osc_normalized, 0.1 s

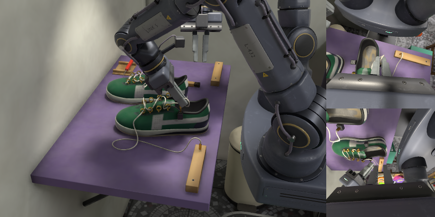R 317 -39 206, -8 45 -89, -98 -18 0, 13. L 348 56 119, -56 -11 -82, -19 98 0, 5. Base. Camera 210 913 645, 18 -82 -54, -98 -22 0

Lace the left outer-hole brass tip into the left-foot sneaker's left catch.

[0.000, 0.000, 0.000, 0.000, 0.000, 0.000, 0.76, -0.002, 0.002, -0.011, 0.000, 0.000, 0.000, 1.00, 0.000, 0.000, 0.000]
